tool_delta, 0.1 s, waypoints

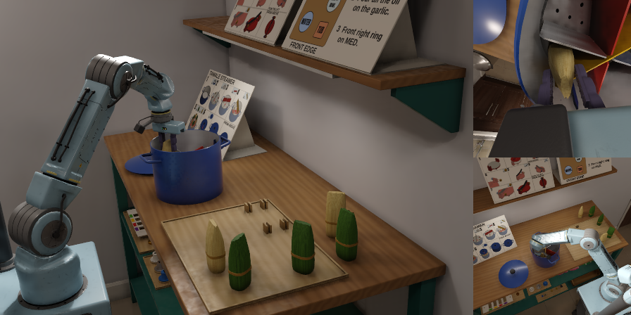R -266 561 1633, 0 100 0, 87 0 -50, 32. Camera 706, -2 35 94, 100 5 0

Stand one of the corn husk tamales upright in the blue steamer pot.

R500500505500500499490
